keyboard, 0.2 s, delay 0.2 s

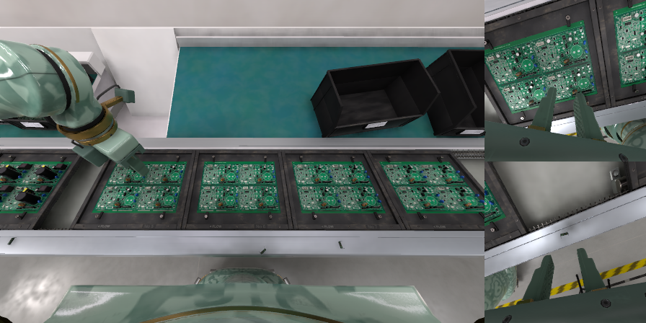R 765 347 36, 0 100 0, 99 0 -15, 34. L -244 322 191, 0 100 1, 88 0 -48, 25. Base. Head 0 57. Camera 497, 0 84 54, 100 0 0

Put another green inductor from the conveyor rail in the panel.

R> a1 f19 w4 q1
